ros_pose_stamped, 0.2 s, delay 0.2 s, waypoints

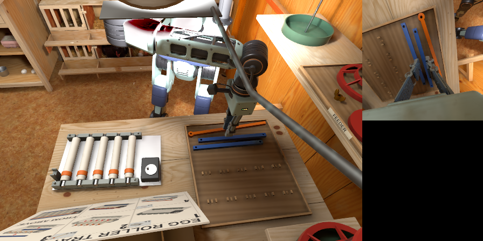R 401 265 78, 0 0 -100, -92 -39 0, 20. Base. Camera 871 215 662, -60 -15 -78, -29 96 4
pose: {position: {x: 0.4011, y: 0.2645, z: 0.0784}, orientation: {x: 0.834, y: -0.552, z: 0.000, w: 0.001}}
gripper: {position: 0.0196}
base: {forward: 0.0000, left: 0.0000, turn_left: 0.000}

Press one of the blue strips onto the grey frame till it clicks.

pose: {position: {x: 0.3983, y: 0.2695, z: 0.0585}, orientation: {x: 0.837, y: -0.548, z: 0.000, w: -0.003}}
base: {forward: -0.0002, left: 0.0000, turn_left: 0.000}
